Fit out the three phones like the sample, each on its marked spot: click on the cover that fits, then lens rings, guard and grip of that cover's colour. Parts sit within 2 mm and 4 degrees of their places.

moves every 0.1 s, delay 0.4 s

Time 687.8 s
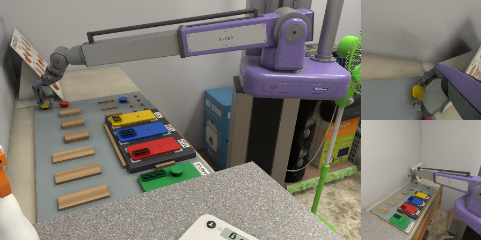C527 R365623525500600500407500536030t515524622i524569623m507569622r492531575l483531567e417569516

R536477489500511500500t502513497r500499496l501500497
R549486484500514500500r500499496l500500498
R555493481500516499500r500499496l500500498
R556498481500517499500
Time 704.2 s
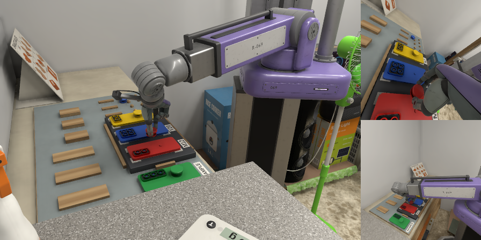C527 R482609447499600501507499600029t515526622i524571623m506570623r492529564l483531556e504556434

hold
hold
hold
R500502499
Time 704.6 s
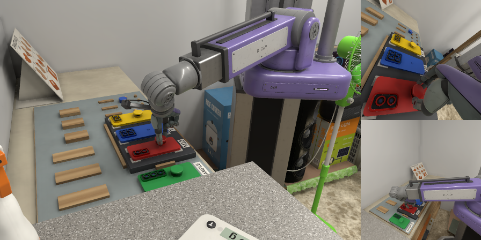C527 R487613442500600501509499600029t515526622i524571623m506570623r492529564l483531556e507559430

R501503498
R501503498
R501502500
R500502500
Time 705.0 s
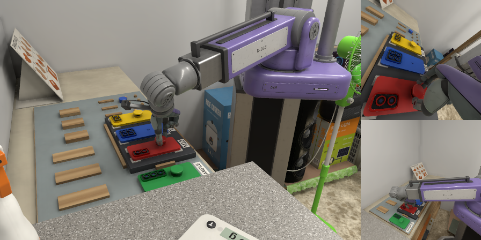C527 R487614442500600500509500600030t515526622i524571623m506570623r492529564l483531556e507559430

hold
hold
Rt501510498m500494499
Rt501512497i499495499
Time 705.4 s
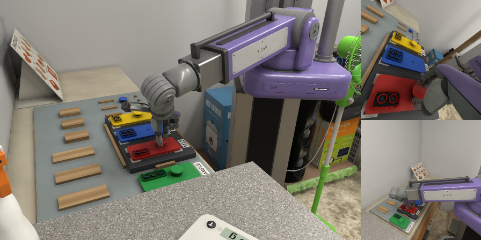C527 R487615441500600500509500600030t515526622i524571623m506570623r492529564l483531556e507560429

Rt500506499i499497500m500497499r500500499
Rt500499500i500499500m500500499r500500499l500500499
Ri500501500m500501500r499500500l499500500
Rt500499500r499500500l500500501
Rt500499500i500501500m500501500r500500501l501500501
Rt500499500i500501500m500501500r501500500l501500500
Rt500496500i500504500m500504500
Rt500496500m500504500r500500501l500500502
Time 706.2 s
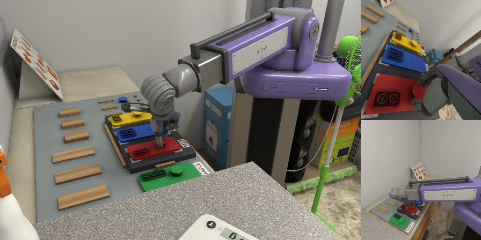C527 R487615441500600500509500600033t515524622i524573623m507571623r492528564l482531556e507561429

Rt500496500r499501505l500500507
Rr499501505l500499508
R500497501i499499500l500500505
R500494501r499502505l500500505
R499491501r499502505l500500505
R499490501l500500505
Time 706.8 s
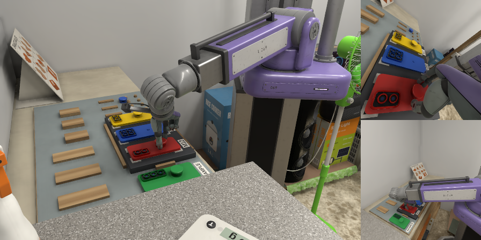C527 R487615441500600500509500600041t515520622i524576623m507575623r492529567l483531559e507561429

R500492501i500501500r500501503l500501502
R500495501r500500502l500501502
Rl500501502
Rr500500501l500501502
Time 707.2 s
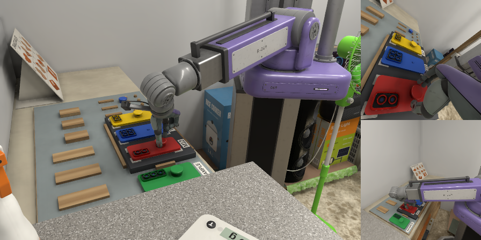C527 R487613442500600500509500600042t515519622i524575623m507576623r491531574l482531566e507559429

Rl500501502
Rt500502500i500499500m500498500
Rt500506500i500495500m500495500
Rt500509500i500492500m500492500
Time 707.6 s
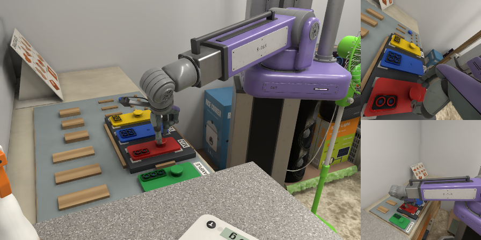C527 R487611442500600500509500600042t515519622i524576623m507576623r491532578l482532569e507557430

Rt500511500i500490500m500490500
Rt500511500i500490500m500489500
Rt500509500i500490499m500495500
Rt500504500i500495500m500495500
Rt500503500i500497500m500496500
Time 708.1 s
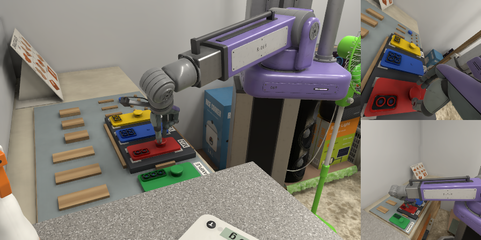C527 R487611442500600500509500600029t515526622i524570623m507569623r491532578l482532570e507557430

Rm500497500
Rt500503499i499500500m500498499
R500500500t500501500i500499500m500499500
R500503500m499500500
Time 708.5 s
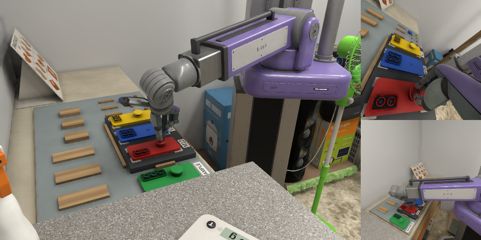C527 R487611442500600500509500600010t515535622i524560622m507560623r491532578l482532570e507557430

R500507500m500501500
R500509500
R500511501
R500511501t500499500
R500512501m500500501
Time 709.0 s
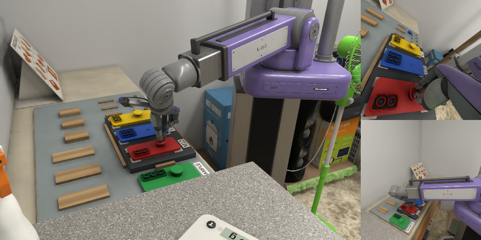C527 R487612442500600500509500600006t515537622i524559622m506558623r491532578l482532570e507558430

Ri500499500m500501501
Rt501506498i499496499m500498499r500499498l501500499
R500509500t501514495i499493498m499495498r500499496l501499496
R500505500t502520492i498490497m499492496l502499496
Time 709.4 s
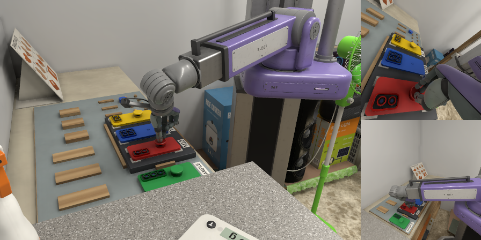C527 R487612442499600500509500600006t515538621i524559622m506558622r491532578l482532570e507558430

R500502501t502520492m499492497r500499496l502500496
R500498501t502511496i499495499m500496499r500499496l502500496
R500497501500500500500t502506498i500498499m500499500r500499496l501499496
Rt500491504i501505502m501506503r500501503l499500503
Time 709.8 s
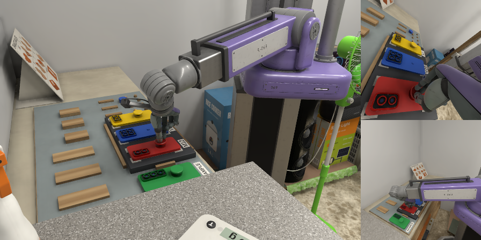C527 R487613442500600499509501600000t516541619i523553621m506554620r491531576l482531568e507559430

Rr500501504l499501505
Rr500501503
Rr500501502
R500496501t500494501i500503501m500503501l500501502
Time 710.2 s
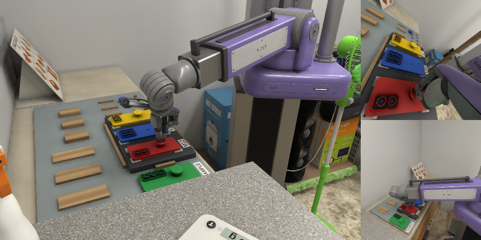C527 R487612442500600500509500600000t515545619i523554621m506553620r491530572l483531563e507558430

R499488502t500490500i500506501m500507500l500501503
R494485513500503500500t500489500i500509501m500509500
R487490529500507500500t500490500i500510501m500511500
R481497543500510500500t500490500i500511500m500511500
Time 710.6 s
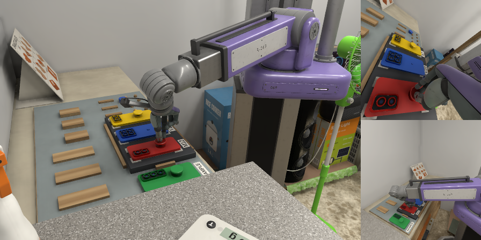C527 R487612442500600500509500600004t515538622i524558622m506558623r491531577l482532568e507558430

R477499550500511500500t500492500i500509500m500509500l500500501
R476500553501511500500i500506499
R475500554501512500500
R475501554501512501500
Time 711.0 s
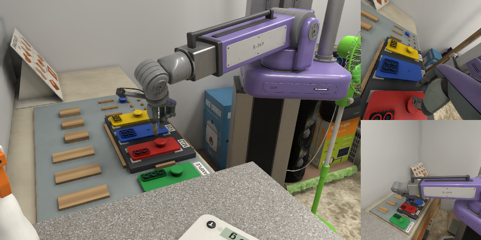C527 R483608450500600500515500599028t515526622i524569624m506569623r491532578l482532570e504555435

R475501554500512501500
R476501553501512501500
R476501553501512500500
R475501554501512500500
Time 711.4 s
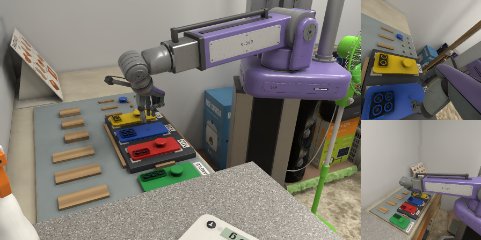C527 R472608473500600500533500594042t515519622i524576623m506576623r491532578l482532570e489555456

R475501554501512500500
R475500554501512501500
R475500553501512501500
R475500554501512501500
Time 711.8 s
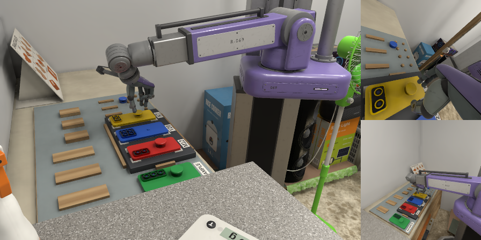C527 R464609492500600499546500589042t515519622i524576623m506576623r491532578l482532570e480555470

R475500553501512500500
R475500553501512500500
R475501553501512500500
R478506548501510501500
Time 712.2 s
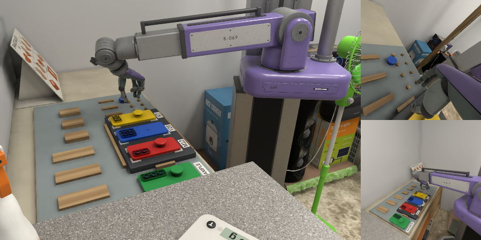C527 R454609514500600499561500580042t515519622i524576623m506576623r491532578l482532570e467556489

R483515539501508501500
R489521525500506501500
R495520511
R500514502
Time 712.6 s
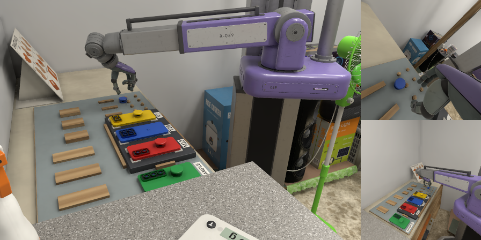C527 R444609535501600500573500568042t515519622i524576623m506576623r491532578l482532570e453556509

R501506498
R501501498
hold
hold
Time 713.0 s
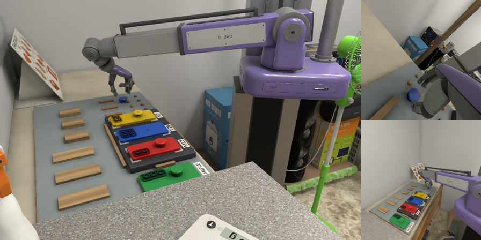C527 R440617544500600499578501563042t515519622i524576623m506576623r491532578l482532570e445562520

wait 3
R501499499
hold
hold
R502504499
R503508499501500500500
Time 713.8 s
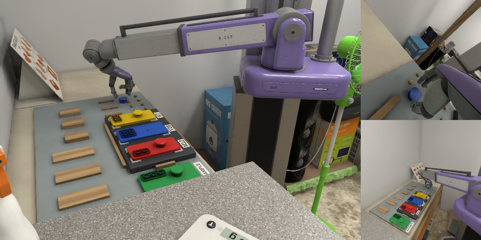C527 R440618544500600500577501563042t515519622i524576623m506576623r491532578l482532570e446564520

R503509499
R502507499
R501505499
R500503499
R500501499
hold
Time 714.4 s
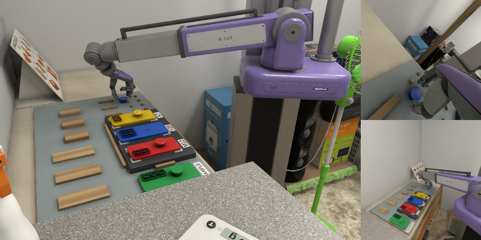C527 R441621544500600500577500563042t515519622i524576623m506576623r491532578l482532570e446566520

hold
Rt500503500i500499500m500498500
Rt500506500i500495500m500494500
Rt500509500i500492500m500491500
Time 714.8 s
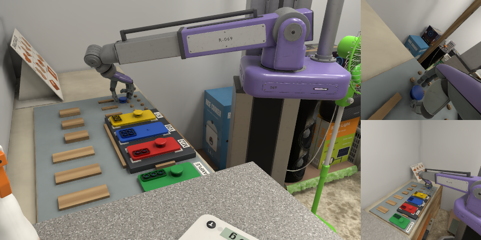C527 R441623544500600500577500563042t515519622i524576623m506576623r491532578l482532570e446568520

Rt500505500i500490500m500494500
Rt500500499i500497501m500499500
Rt501506498i500501500m500498499r500499499
Rt501512497i499500499m500496498r500499496l501499497
Rt501513497i499497499m500494498
R501499500t501511497i499495498r500499496l502499496
